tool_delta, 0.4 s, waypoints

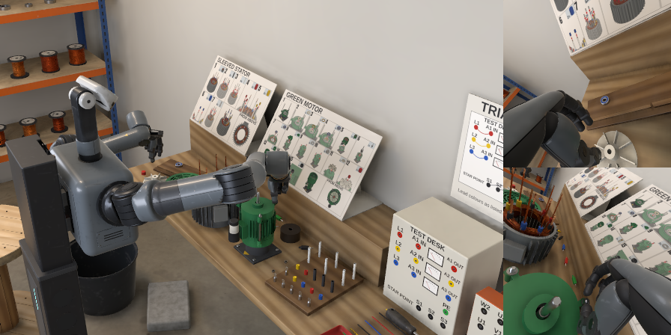R 82 1111 1806, 0 100 -1, 13 1 99, 4, tips 17 32 108, 25 61 109, 6 44 74, -13 40 66. L -383 1173 2236, 0 100 -1, -22 -1 -98, 36, tips 17 -20 123, 26 -73 125, 6 -73 125, -13 -40 67. Base. Camera 1292, 0 48 88, 100 0 0

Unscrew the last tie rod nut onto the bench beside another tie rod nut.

R500500499500500563499t500500500i500499500m500500500r500500500 L500500500500500500499t500500500i500501500m500500500r500500500 B500500500
